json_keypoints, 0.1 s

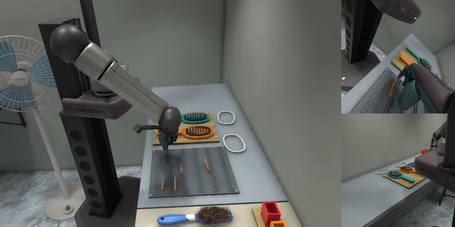R 342 -137 39, 0 0 -100, -39 92 0, 39, tips 15 10 124, 15 83 125, 6 44 74, -10 40 66, -21 39 60. Base. Camera 604 -876 647, -26 83 -49, 96 27 -6
{"arm": {"points": [341.7, -137.1, 159.2, 353.3, -163.6, 39.1, 330.5, -109.6, 39.3], "thumb": [14.7, 9.6, 124.1], "index": [15.1, 82.7, 124.9], "middle": [5.9, 43.5, 74.2], "ring": [-9.6, 40.1, 66.0], "little": [-21.3, 38.7, 59.7]}, "base": [0.0, 0.0, 0.000]}

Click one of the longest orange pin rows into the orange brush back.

{"arm": {"points": [340.8, -137.3, 145.7, 352.2, -163.0, 25.6, 330.1, -110.7, 25.8], "thumb": [14.7, 10.8, 124.1], "index": [15.1, 82.6, 124.9], "middle": [5.9, 43.5, 74.3], "ring": [-9.6, 40.1, 65.4], "little": [-20.7, 38.6, 59.3]}, "base": [0.0, 0.1, 0.000]}
